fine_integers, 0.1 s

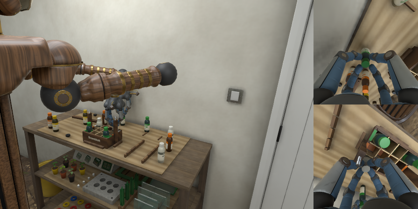R 599 -64 969, 1 0 -100, 26 97 0, 19, tips 0 -19 178, 20 0 178, 0 20 178, -20 -1 178. L 823 41 961, 0 1 -100, -25 -97 0, 36, tips 0 28 179, 28 0 179, 0 -28 178, -28 0 179. Base. Camera -371 -839 1497, 85 42 -30, 46 -89 5
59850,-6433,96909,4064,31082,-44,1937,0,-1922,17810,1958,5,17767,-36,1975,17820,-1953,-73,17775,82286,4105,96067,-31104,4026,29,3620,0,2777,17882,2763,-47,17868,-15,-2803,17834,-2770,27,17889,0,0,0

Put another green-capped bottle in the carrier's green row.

59858,-6433,96944,4066,31074,-43,449,0,-919,17306,758,50,17116,-177,526,17021,-549,-117,16986,82281,4114,96078,-31104,4026,28,3389,0,2479,17881,2520,-47,17866,-14,-2610,17832,-2477,27,17888,-1,1,2
